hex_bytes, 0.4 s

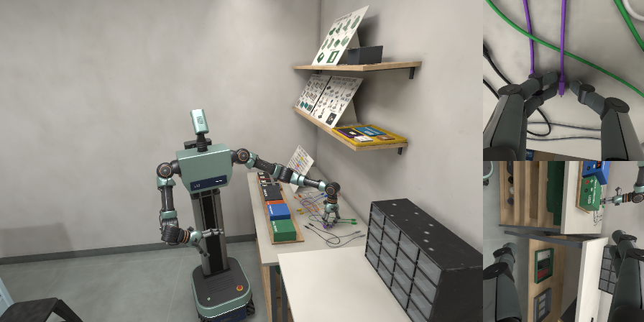R -203 821 1033, 75 56 35, 55 -82 14, 126, tips 0 -75 146, 12 74 147, -12 74 147. L 483 962 1321, -3 99 -10, 98 5 22, 17, tips 0 17 145, 12 -16 146, -12 -16 146. Base. Camera 1800, -3 35 93, 100 8 0

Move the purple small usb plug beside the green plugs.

8008008008008008000008008008008008008008008008008067FA820800800800F1F8007B480080084A800800849800800800800
